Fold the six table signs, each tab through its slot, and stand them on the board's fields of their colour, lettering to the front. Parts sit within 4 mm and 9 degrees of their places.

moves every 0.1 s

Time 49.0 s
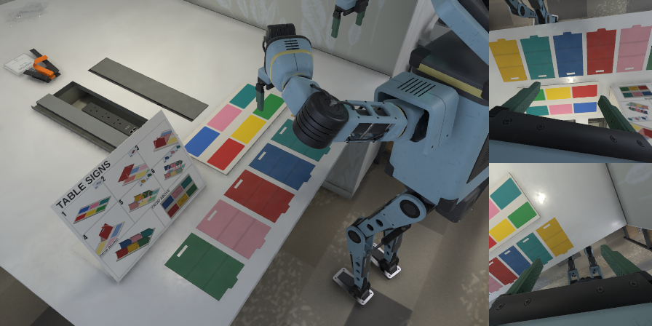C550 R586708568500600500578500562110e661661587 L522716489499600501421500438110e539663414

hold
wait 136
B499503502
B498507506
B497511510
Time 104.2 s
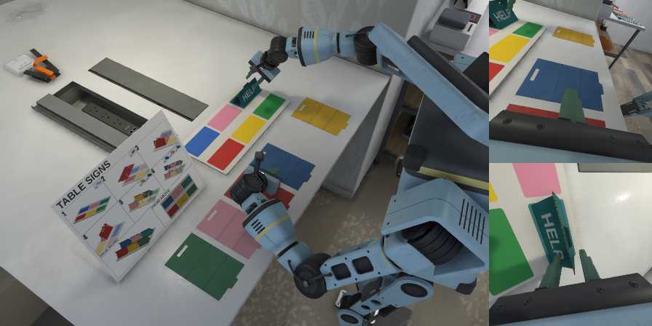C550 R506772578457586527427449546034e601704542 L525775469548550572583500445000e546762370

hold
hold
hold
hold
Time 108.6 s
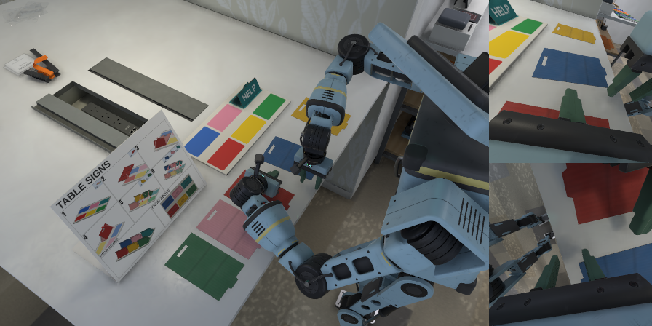C550 R554780458503600498417504555044e584700525 L525778469548550572583500445000e547763370

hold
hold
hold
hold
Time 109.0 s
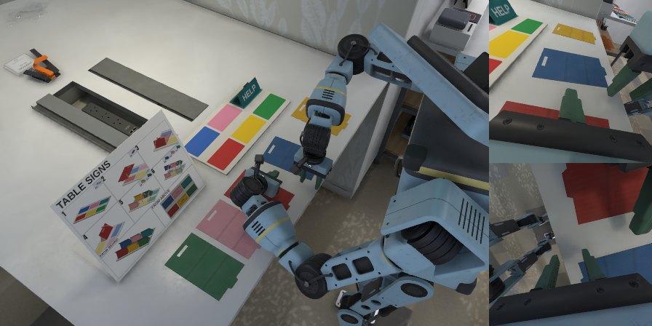C550 R554780458503600498417504555044e584700525 L525778469548550572583500445000e547763370

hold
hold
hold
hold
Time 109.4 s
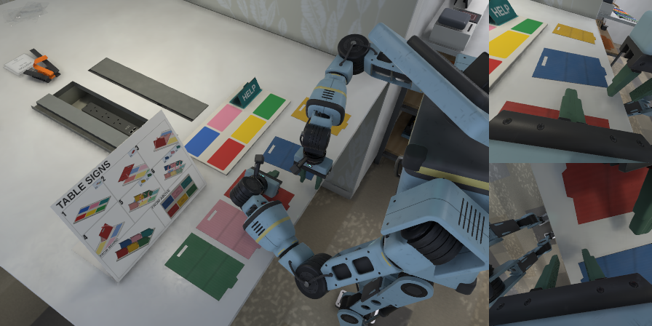C550 R554780458503600498417504555044e584700525 L525778469548550572583500445000e547763370

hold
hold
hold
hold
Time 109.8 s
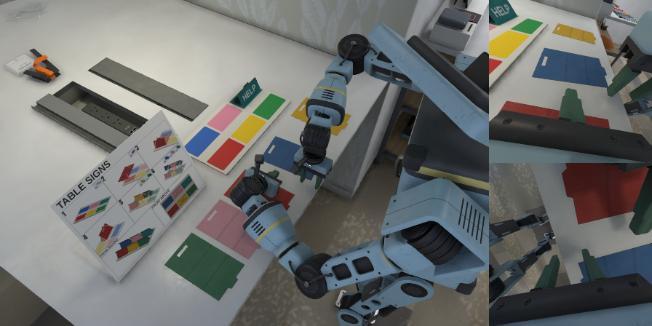C550 R554780458503600498417504555044e584700525 L525778469548550572583500445000e547763370

R507500507500498500500 L507500505500498500500
R515501514500496500500e511495514 L514500511500496500500
R520501520500495501500e516494519 L520500515500495500500
R522500523500495501500e519495521 L521499517500495500500e511507501
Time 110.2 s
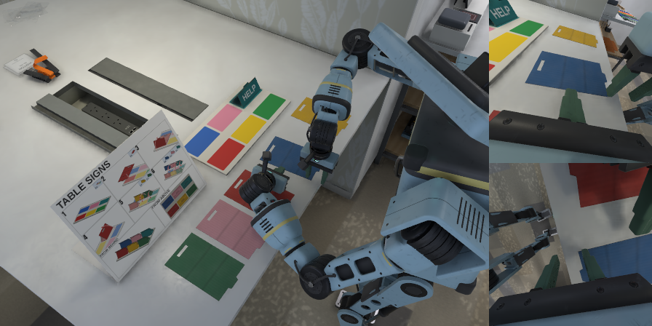C550 R560780465503600498414503550044e588699530 L531778474544550575586500450000e551765371

R520500520500496500500e517496519 L519500515500495500500e509506501
R515500515500497499500 L514500511501496500500
R508500508500498499500 L507500506
L502500502
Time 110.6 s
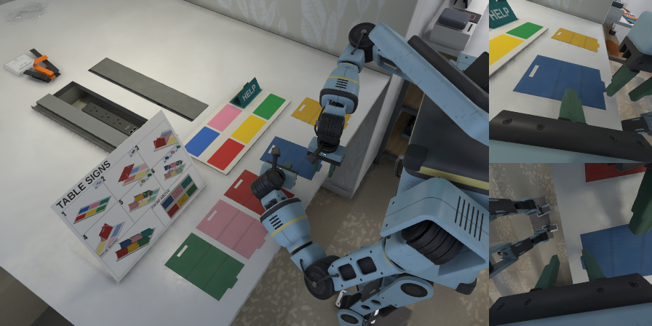C550 R566780470503600498412504547044e594698536 L536778478540550577589500454000e554767371

hold
hold
hold
hold
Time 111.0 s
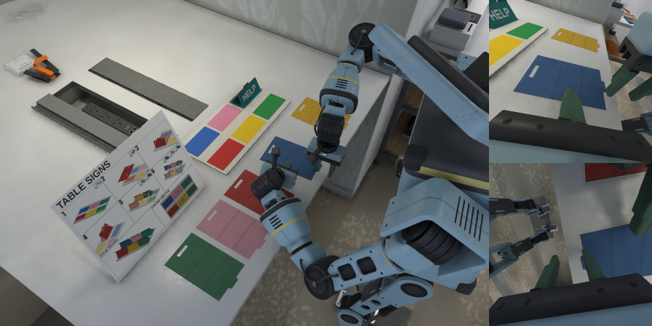C550 R565780470503600498412504547044e594698536 L536778478540550577589500453000e554767371

hold
hold
hold
hold
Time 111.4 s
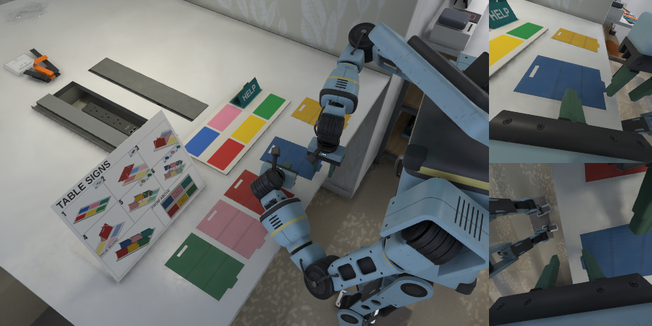C550 R565780470503600498412504547044e594698536 L536778478540550577589500453000e554767371

R507508496 L499508507
R513516492 L498516512499500500500
R510517494 L499519510
R500511500 L500515504
